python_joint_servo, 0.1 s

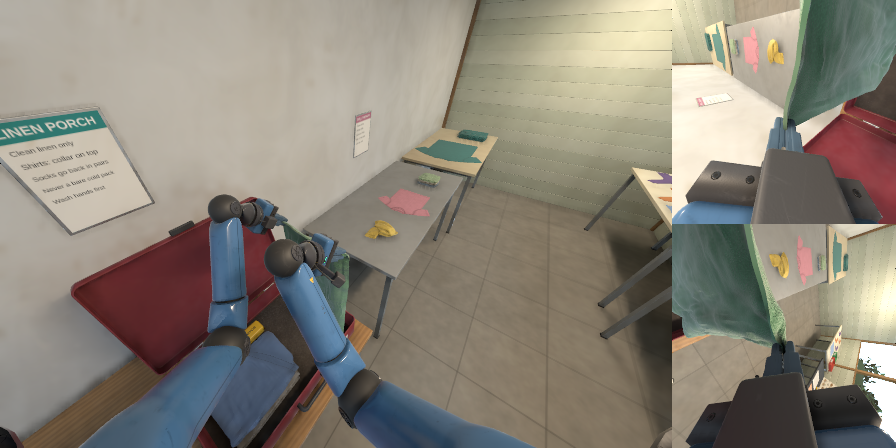R joints -43 36 106 -60 -112 -48, 568 -9 564, 64 -50 -58, 46 -36 81, 6. L joints 7 40 99 29 -96 -124, 720 183 564, 65 -40 -64, -44 48 -75, 4. Torso joints 840. Base. Head 0 38. Camera 118 -1 1019, 79 0 -62, 0 -100 0
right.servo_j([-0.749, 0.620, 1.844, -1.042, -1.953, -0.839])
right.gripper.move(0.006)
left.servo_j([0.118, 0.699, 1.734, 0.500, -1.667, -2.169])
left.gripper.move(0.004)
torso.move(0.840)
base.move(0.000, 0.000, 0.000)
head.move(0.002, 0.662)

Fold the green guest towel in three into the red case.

right.servo_j([-0.752, 0.621, 1.844, -1.046, -1.954, -0.837])
left.servo_j([0.120, 0.698, 1.739, 0.504, -1.669, -2.172])
left.gripper.move(0.002)
base.move(0.006, -0.003, 0.000)
head.move(-0.001, 0.662)
